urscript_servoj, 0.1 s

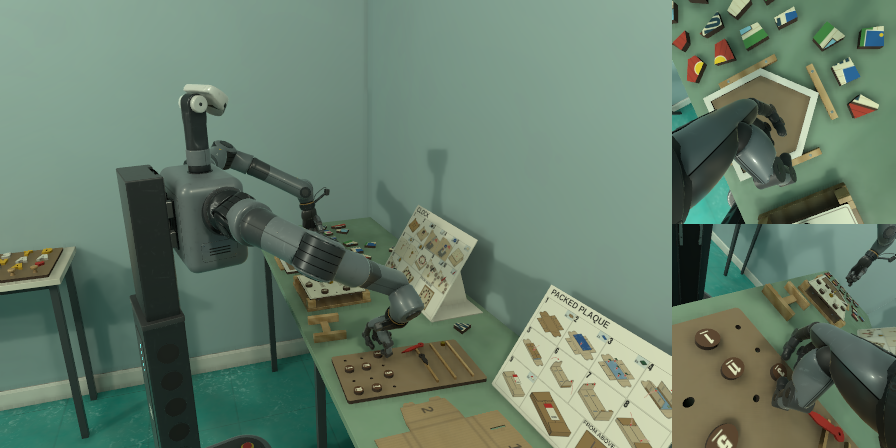R joints 28 86 -58 104 124 -51 -90, 416 -341 23, 1 0 -100, 0 100 0, 14, tips 17 25 107, 26 68 109, 6 44 75, -13 40 67. L joints 71 77 -94 90 102 -53 111, 601 355 108, 8 -70 -71, -8 -71 70, 14, tips 17 -25 107, 26 -68 109, 6 -44 74, -13 -40 67. Torso joints 707. Base. Camera -291 -1381 830, 46 83 -32, 87 -49 -2
servoj([0.4866, 1.4963, -1.0049, 1.8080, 2.1571, -0.8828, -1.5623]) # right
rq_move(218) # right
set_thumb([0.017, 0.025, 0.107]) # right
set_index([0.026, 0.068, 0.109]) # right
set_middle([0.006, 0.044, 0.075]) # right
set_ring([-0.013, 0.040, 0.067]) # right
servoj([1.2467, 1.3459, -1.6398, 1.5638, 1.7868, -0.9212, 1.9411]) # left
rq_move(217) # left
set_thumb([0.017, -0.025, 0.107]) # left
set_index([0.026, -0.068, 0.109]) # left
set_middle([0.006, -0.044, 0.074]) # left
set_ring([-0.013, -0.040, 0.067]) # left
set_torso([0.707])
set_base([0.000, 0.000, 0.0000])

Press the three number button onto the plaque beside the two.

servoj([0.4893, 1.4855, -1.0118, 1.8012, 2.1419, -0.8829, -1.5526]) # right
set_thumb([0.017, 0.025, 0.108]) # right
set_index([0.026, 0.067, 0.109]) # right
servoj([1.2467, 1.3453, -1.6396, 1.5630, 1.7871, -0.9215, 1.9408]) # left
rq_move(218) # left
set_index([0.026, -0.067, 0.109]) # left
set_base([0.000, 0.000, -0.0002])
